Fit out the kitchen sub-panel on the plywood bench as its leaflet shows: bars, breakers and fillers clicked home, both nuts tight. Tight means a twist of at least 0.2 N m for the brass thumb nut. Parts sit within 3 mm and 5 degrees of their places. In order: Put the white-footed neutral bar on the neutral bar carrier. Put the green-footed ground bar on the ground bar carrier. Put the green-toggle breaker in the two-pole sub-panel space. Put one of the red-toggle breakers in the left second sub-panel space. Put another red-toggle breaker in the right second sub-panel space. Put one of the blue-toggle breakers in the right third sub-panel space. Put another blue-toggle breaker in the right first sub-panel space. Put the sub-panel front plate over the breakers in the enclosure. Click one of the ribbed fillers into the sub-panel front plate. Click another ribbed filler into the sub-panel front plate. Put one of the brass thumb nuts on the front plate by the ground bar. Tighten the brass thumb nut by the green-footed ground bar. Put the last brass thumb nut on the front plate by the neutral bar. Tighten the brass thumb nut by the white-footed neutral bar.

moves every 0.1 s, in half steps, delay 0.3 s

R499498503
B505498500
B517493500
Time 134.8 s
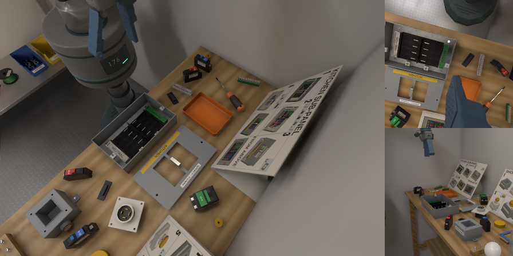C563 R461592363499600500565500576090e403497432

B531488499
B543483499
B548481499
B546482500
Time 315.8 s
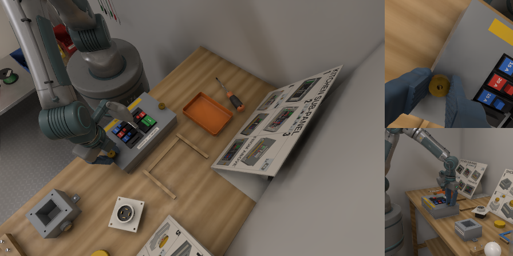C563 R436661312506599509561490579023e412541382

R502498495499612498500
R499498494499612498500
R497498495500612500500
R495498496499612498500
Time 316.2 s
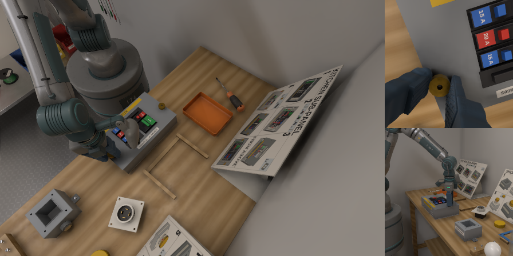C563 R437661310509600501599491510023e411540384

R494498497499612498500
R492498498500612500500
R491498500500612500500
R491498500497612499500
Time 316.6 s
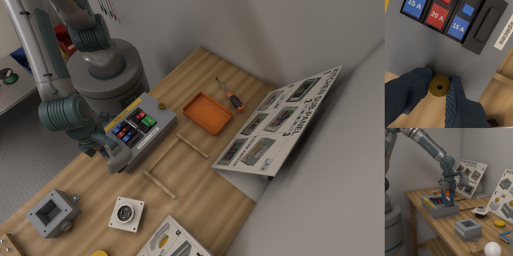C563 R436661308508600494581490443023e411540385

R490498503497612499500
R491498505499612498500
R490498508500612500500
R491498509498608501500
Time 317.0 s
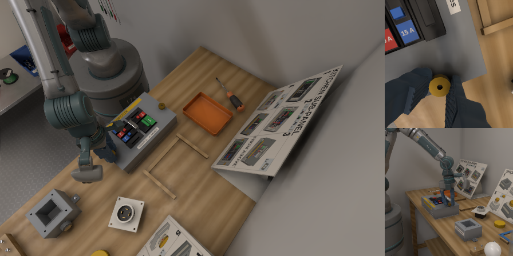C563 R434661306500599490505490401023e412540386

R493498508498592501500
R497498506498570501510
R498498505498538501500
R499498503500514500500
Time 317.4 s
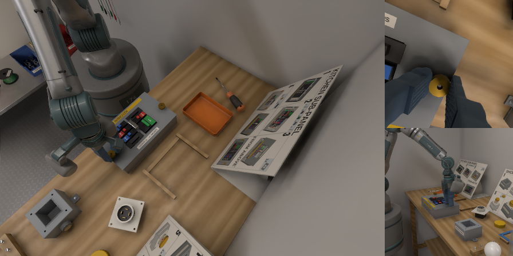C563 R431661307492599493433489427023e413540385

R500498504
hold
hold
R500498500500480500500
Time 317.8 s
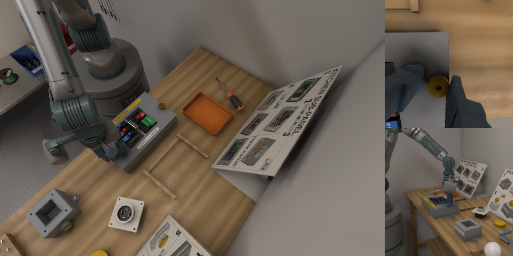C563 R431661308491599495417489446033e414540385

R501496497500458500500
R504496495500426500500
R510496494500400500500
R513498495500386500500
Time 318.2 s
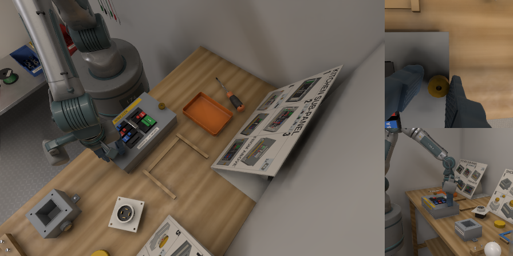C563 R431661307491599494422489438033e413540385

R515498498500382500500
R515498503500382500500
R516496505499384498500
R516496507499384498500
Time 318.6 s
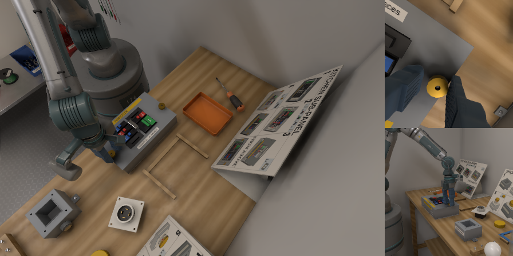C563 R433661306497600491483490402033e413540385

R513496511500384500500
R510498513500384500500
R507498517502384499500
R503498519502384499500
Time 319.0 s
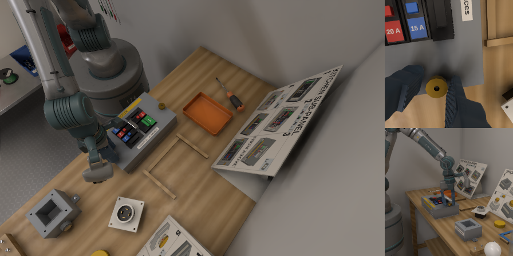C563 R437661307505600492563490423033e412540386

R502498520500384500500
R499498519500384500500
R496498518503384501500
R493498516503384501500
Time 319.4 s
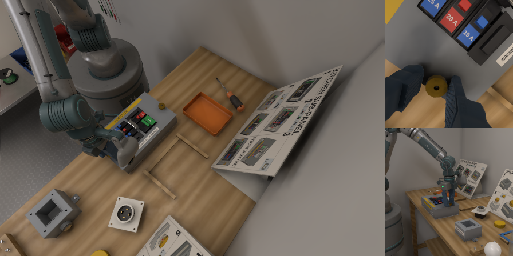C563 R438661309509600499598491485033e412540384

R490498515500384500500
R486496512500382500500
R485496510501384502500
R484498504501384502500
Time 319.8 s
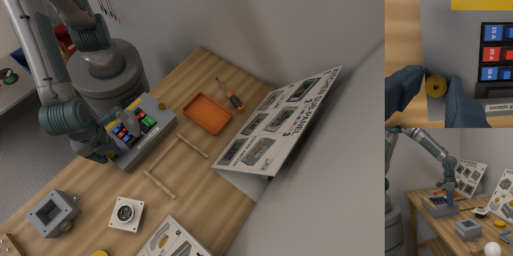C563 R437661313506599508569490571033e412541383

R483498503501384502500
R483498498501384502500
R485498497501384502500
R487498493500384500500
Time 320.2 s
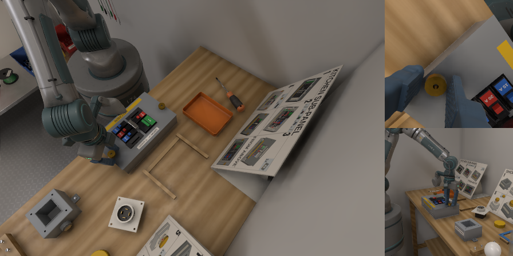C563 R434661314499599510492490599033e413541382

R491496491500388500500
R495496491501406502500
R501498493499428503467
R502498495498460501500
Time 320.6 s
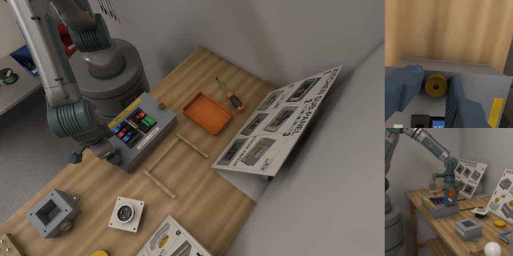C563 R431661312491599506420489559033e414541383

hold
hold
hold
R499498503
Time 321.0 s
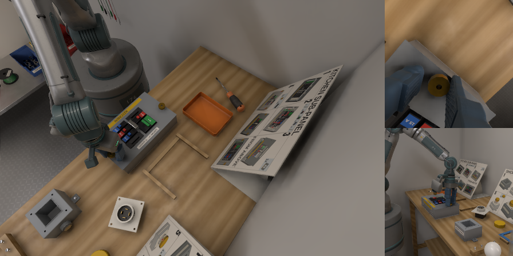C563 R430661311489599502403488520031e414541383

hold
hold
R501498506500526500500
R502498508499554498500
R504498511499584498500
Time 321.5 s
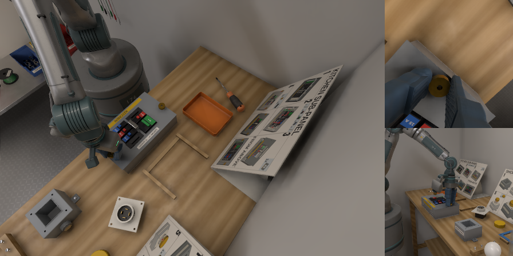C563 R431661310489599502403488520023e414541383

R507498512499604498500
R509498511500612500500
R510498510500614500500
R511498508500614500500
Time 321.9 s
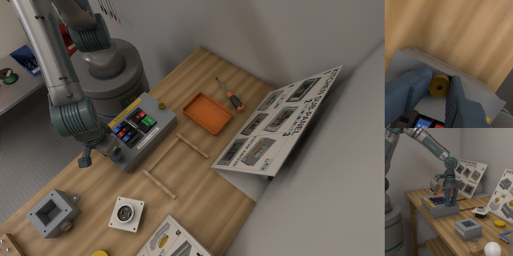C563 R431661312491599506421489561023e414542382

R512498505499614498500
R511498503499616498500
R512498500499616498500
R511498499500614500500
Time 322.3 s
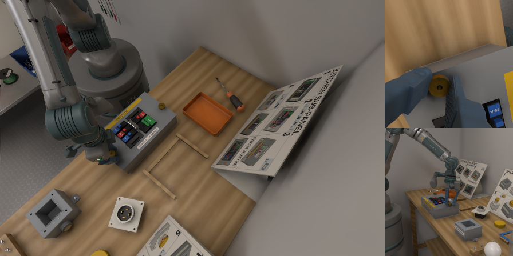C563 R433661313497599511482489598023e414542381

R510498497500614500500
R507498496500616500500
R506498494497616499500
R503498494497614499500
